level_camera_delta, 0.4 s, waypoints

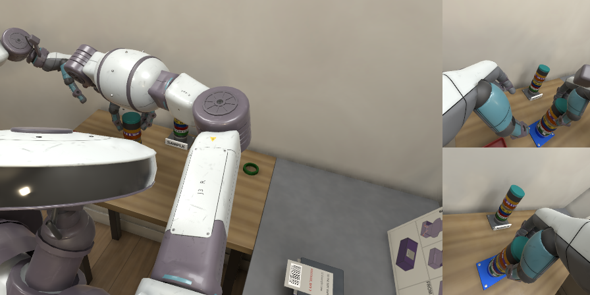R -218 627 893, 0 100 0, 91 0 42, 50, tips 22 21 153, 30 92 154, 6 92 154. L -360 575 981, 61 70 -36, -51 1 -86, 50, tips 21 -10 154, 21 -106 155, 8 -54 93. Camera 792, 7 61 79, 99 -12 0

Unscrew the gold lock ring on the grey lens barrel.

R499499500500416500484t502527495i500482496m500490498 L500500500500500500501t500500500i500500500m500500499
